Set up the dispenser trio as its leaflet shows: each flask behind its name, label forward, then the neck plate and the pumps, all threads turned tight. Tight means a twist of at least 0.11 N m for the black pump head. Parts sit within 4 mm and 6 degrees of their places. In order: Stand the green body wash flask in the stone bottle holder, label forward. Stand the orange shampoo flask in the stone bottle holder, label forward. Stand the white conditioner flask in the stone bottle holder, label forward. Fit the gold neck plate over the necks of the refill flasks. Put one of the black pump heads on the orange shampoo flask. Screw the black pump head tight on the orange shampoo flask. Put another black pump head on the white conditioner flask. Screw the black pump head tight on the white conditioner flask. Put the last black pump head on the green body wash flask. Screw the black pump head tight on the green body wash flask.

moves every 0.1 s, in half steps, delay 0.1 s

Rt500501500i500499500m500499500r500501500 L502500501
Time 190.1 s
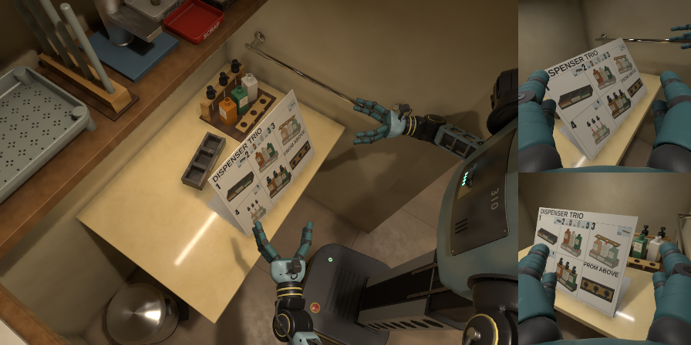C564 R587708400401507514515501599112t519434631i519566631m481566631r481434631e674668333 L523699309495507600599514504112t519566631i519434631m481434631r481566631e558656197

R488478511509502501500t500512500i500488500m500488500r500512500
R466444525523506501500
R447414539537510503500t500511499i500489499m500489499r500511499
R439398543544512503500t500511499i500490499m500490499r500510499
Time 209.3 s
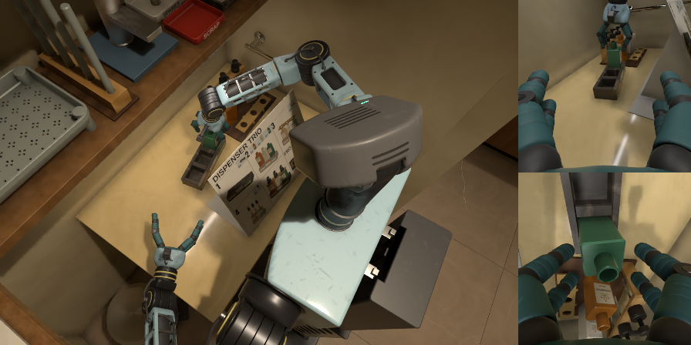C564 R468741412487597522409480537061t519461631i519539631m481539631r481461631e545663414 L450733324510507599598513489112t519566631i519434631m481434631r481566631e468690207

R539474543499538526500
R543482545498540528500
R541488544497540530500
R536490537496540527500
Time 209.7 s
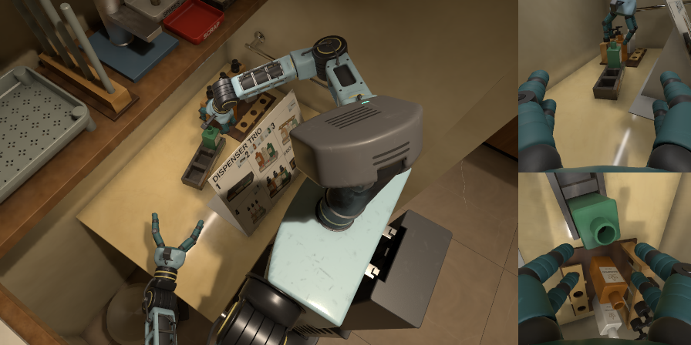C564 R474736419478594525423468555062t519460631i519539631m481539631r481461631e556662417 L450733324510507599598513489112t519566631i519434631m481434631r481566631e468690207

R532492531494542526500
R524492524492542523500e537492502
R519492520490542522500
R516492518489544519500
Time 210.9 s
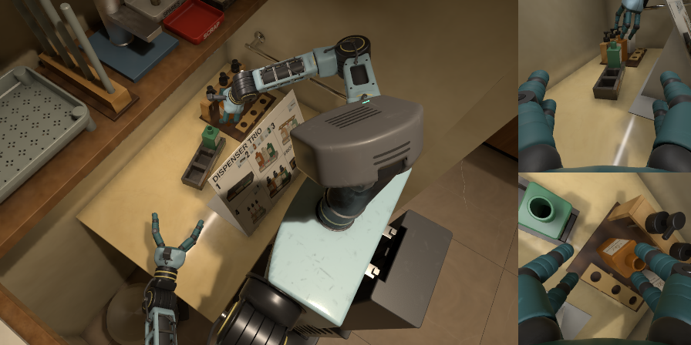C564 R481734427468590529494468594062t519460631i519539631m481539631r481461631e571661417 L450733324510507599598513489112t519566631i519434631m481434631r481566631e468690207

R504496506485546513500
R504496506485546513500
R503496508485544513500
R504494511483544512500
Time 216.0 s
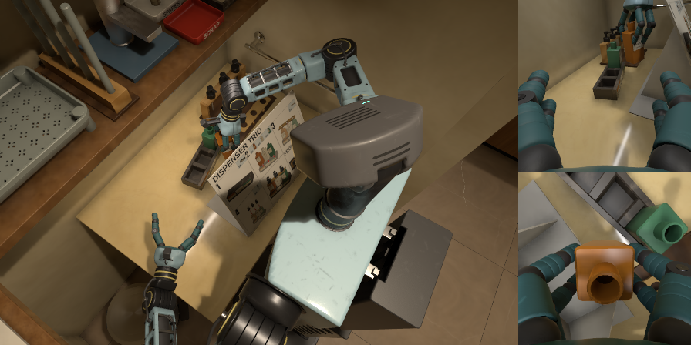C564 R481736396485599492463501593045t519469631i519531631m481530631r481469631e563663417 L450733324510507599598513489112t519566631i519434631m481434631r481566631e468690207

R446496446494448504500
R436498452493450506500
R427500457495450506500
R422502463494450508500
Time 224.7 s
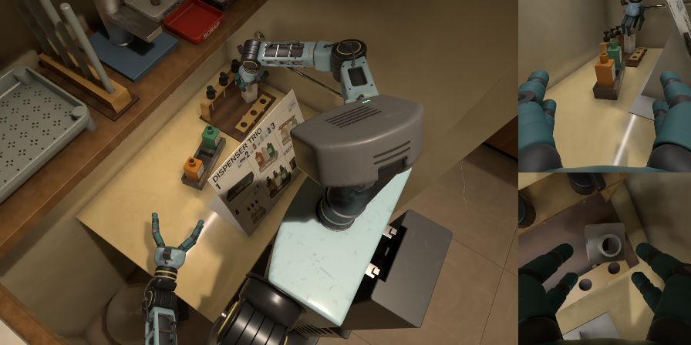C564 R503742468500594535586482548064t519460631i519540631m481540631r481460631e569664417 L450733324510507599598513489112t519566631i519434631m481434631r481566631e468690207

R493564523
R499554513t500506500i500494500m500494500r500506500
R501538503t500512500i500488500m500488500r500512500
R502524501t500512500i500488500m500488500r500512500
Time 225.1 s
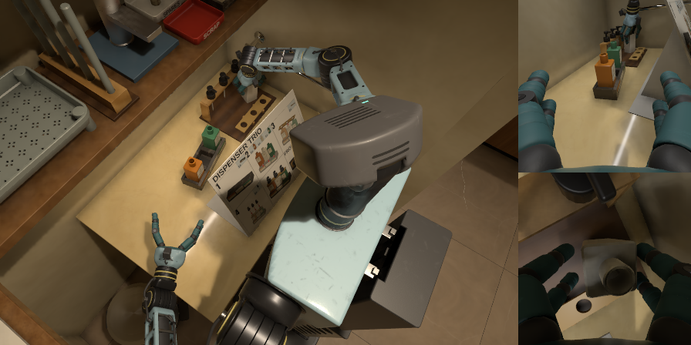C564 R501752472500594535586482548058t519463631i519538631m481537631r481463631e562669416 L450733324510507599598513489112t519566631i519434631m481434631r481566631e468690207

Rt500503500i500495500m500495499r500505500
Rt500505499i500491498m500491498r500509498
Rt500508498i500486497m500486497r500513497
Rm500487497
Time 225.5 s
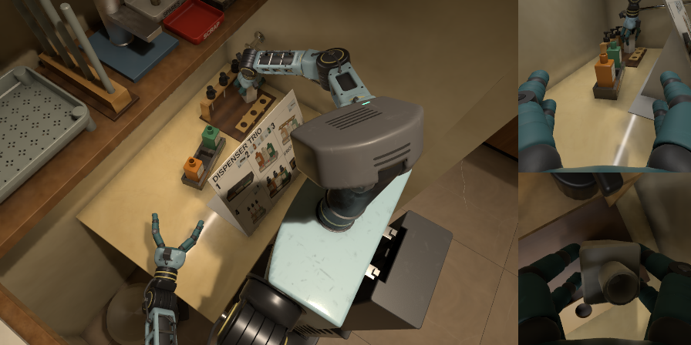C564 R501754472499593536586482548046t519470630i519532631m481531631r481469631e561670415 L450733323510507599598513489112t519566631i519434631m481434631r481566631e468690207

Rt500507499
hold
R502492496501498498500
R502476492499492497500
R501458483495482496500
R500448467492470494500
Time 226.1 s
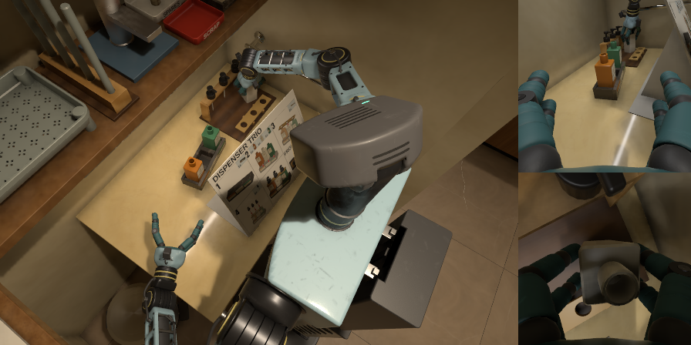C564 R501752472499593536585482550046t519470631i519532631m481531631r481469631e561670416 L450733324510507599598513489112t519566631i519434631m481434631r481566631e468691207

R497448450490460493500
R492454437488454492500
R487460425488452492500
R482468416488452492500
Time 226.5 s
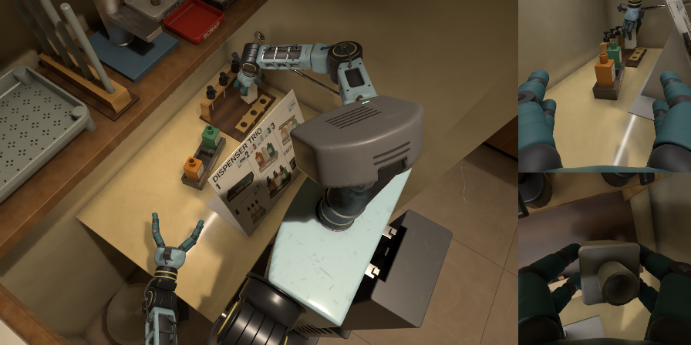C564 R500744464496595530571482568046t519469631i519532631m481531631r481469631e567665417 L450733324510507599598514489112t519566631i519434631m481434631r481566631e468690207

R477472407488452492500
R474474400490452493500e510482502
R472472394489450495500
R472470392489450495500
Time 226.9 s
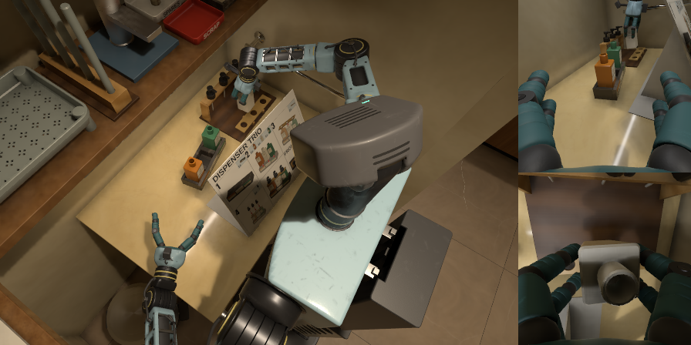C564 R497740449492597523550483585046t519469631i519532631m481531631r481469631e571663417 L450733324510507599598513489112t519566631i519434631m481434631r481566631e468690207

R472464392490450498500
R469458392490450498500
R468448394492450498500
R466442393492450498500
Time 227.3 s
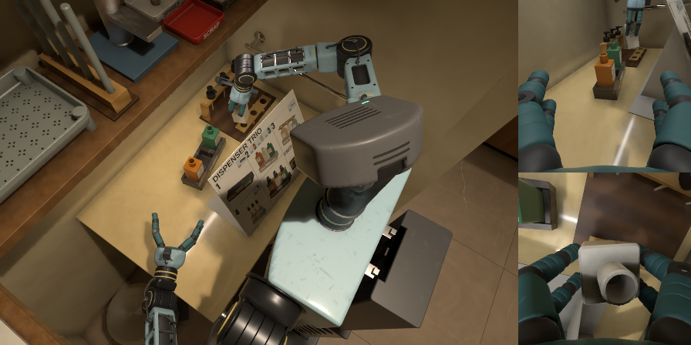C564 R492734432488598516524487596046t519469631i519532631m481531631r481469631e572661417 L450733324510507599598513489112t519566631i519434631m481434631r481566631e468690207

R468438394491450500500
R467436396493450501500
R466438402492450503500
R466446409494450504500
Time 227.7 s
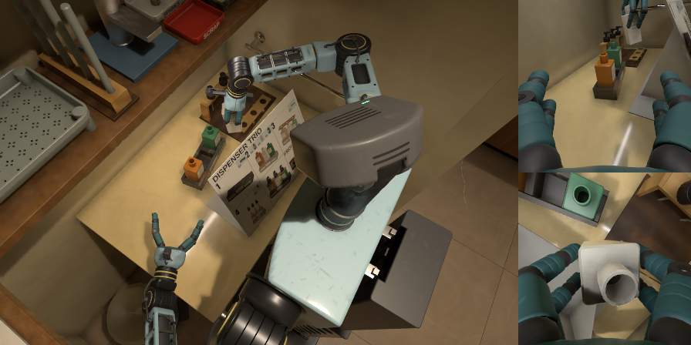C564 R486725415485598509496490599046t519469631i519532631m481531631r481469631e570660418 L450733324510507599598513489112t519566631i519434631m481434631r481566631e468690207

R466456418494450504500e466490502
R466466427494450504500
R466476435496450505500
R465486444495450506500
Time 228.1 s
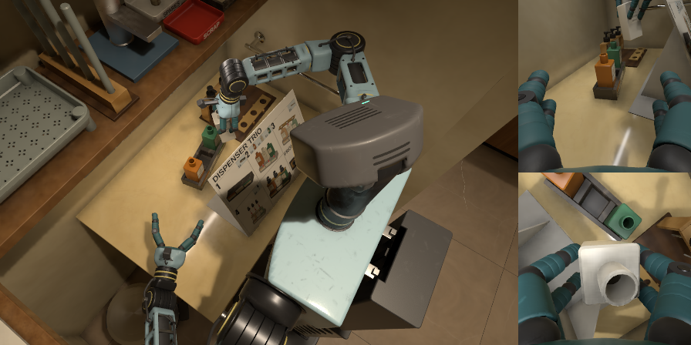C564 R480718402482598501469493595046t519469631i519532631m481531631r481469631e565658418 L450733324510507599598513489112t519566631i519434631m481434631r481566631e468690207

R464496454496452509500
R465506461496452509500
R466516469498452510500
R465526475499452513500
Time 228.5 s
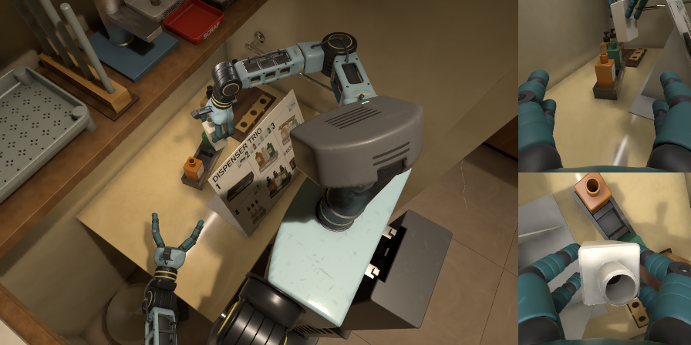C564 R474717394478597493444493583046t519469631i519532631m481531631r481469631e560659418 L450733324510507599598513489112t519566631i519434631m481434631r481566631e468690207

R464538483499452513500
R464548492499452513500
R464562501500452513500
R464578510499452515500
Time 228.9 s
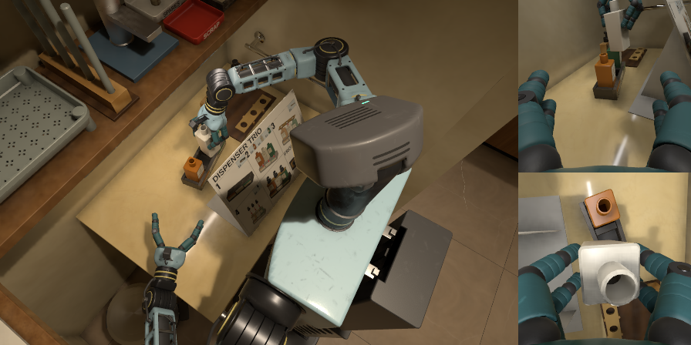C564 R467724392475596486424490564046t519469631i519532631m481531631r481469631e556662417 L450733324510507599598513489112t519566631i519434631m481434631r481566631e468690207

R468588516501458516500
R475594521500466513500e476534486
R484578519502476510500
R492550512
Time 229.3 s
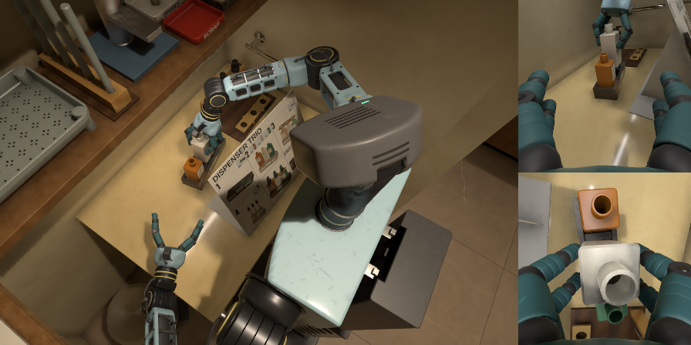C564 R462738394472594479412484545046t519469631i519532631m481531631r481469631e552668415 L450733324510507599598513489112t519566631i519434631m481434631r481566631e468690207

hold
hold
hold
hold
